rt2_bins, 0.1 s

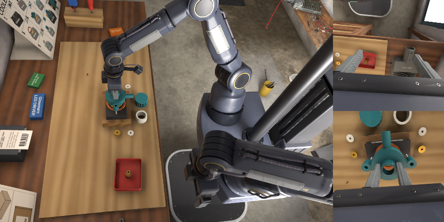R 514 -203 154, 0 -1 -100, -1 100 -1, 33. L 296 217 299, 0 0 -100, 0 100 0, 110. Base. Camera 491 411 1013, -17 -51 -84, -99 12 12

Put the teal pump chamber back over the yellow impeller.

0 128 128 124 128 128 128 255 128 128 128 128 128 128 0 128 128 128
